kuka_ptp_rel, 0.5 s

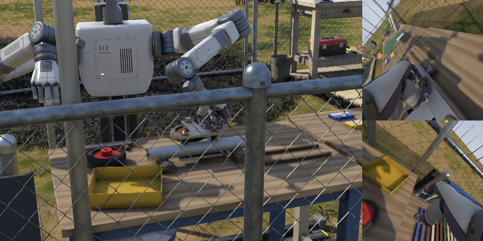R joints 82 44 -57 102 -121 95 -132, 605 -209 221, 0 0 -100, 100 -1 0, 48, tips 15 15 124, 24 78 125, 6 79 125, -10 40 66, -21 39 60. L joints 113 34 -122 94 82 -98 138, 575 275 102, 1 0 -100, -13 -99 0, 9, tips 18 -30 106, 18 -63 108, 7 -45 63, -10 -43 56, -22 -42 51. Torso joints 594. Base. Camera 2090 -86 651, -94 16 -31, 17 98 -2

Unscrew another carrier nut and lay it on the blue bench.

R: PTP_REL {A1 -0.05, A2 -0.01, A3 -0.03, A4 -0.13, A5 -0.02, A6 -0.10, A7 -0.08}
R: GRIP(48.6)
L: PTP_REL {A1 3.10, A2 19.43, A3 -0.79, A4 13.64, A5 -15.84, A6 33.27, A7 -55.34}
L: GRIP(10.7)
L: SET_index({index_x -0.1, index_y -1.6, index_z 0.2})
L: SET_middle({middle_x 0.0, middle_y 2.0, middle_z 7.1})
L: SET_ring({ring_x 0.5, ring_y 0.5, ring_z 3.4})
L: SET_little({little_x -0.4, little_y 1.0, little_z 3.0})
